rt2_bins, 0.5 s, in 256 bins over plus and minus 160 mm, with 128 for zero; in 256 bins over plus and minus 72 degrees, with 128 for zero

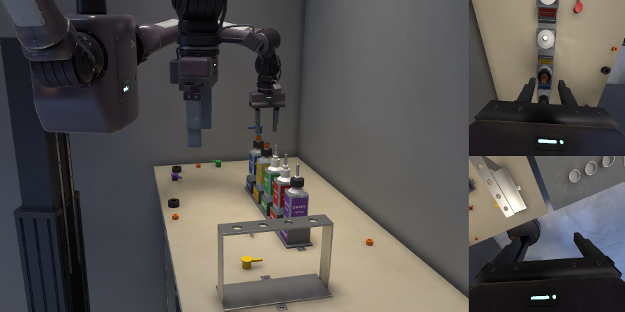R 375 -399 451, 0 0 -100, 0 -100 0, 110. L 479 367 271, 0 0 -100, -97 -26 0, 46. Base. Camera 489 -1134 634, -7 95 -29, 100 8 1

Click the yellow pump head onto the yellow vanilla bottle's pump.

0 128 127 128 128 128 128 0 121 35 126 128 128 98 148 128 128 128
